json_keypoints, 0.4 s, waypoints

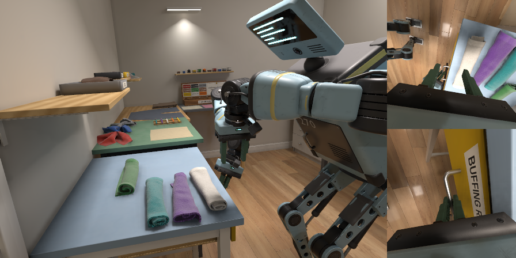R 498 -58 667, 45 17 -87, 89 1 46, 10. L 519 150 895, 1 -17 -99, 100 0 1, 53. Base. Camera 749 766 1162, -17 -95 -25, -98 19 -5
{"right": {"points": [444.2, -79.2, 772.0, 485.3, -58.3, 660.2, 511.6, -58.2, 673.9]}, "left": {"points": [517.9, 170.9, 1013.4, 555.6, 150.3, 895.5, 482.1, 150.4, 894.9]}, "base": [0.0, 0.0, 0.000]}

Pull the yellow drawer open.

{"right": {"points": [419.9, -79.9, 772.4, 462.6, -59.3, 661.5, 484.8, -59.4, 672.8]}, "left": {"points": [517.8, 171.0, 1013.4, 555.5, 150.3, 895.5, 482.0, 150.4, 894.9]}}
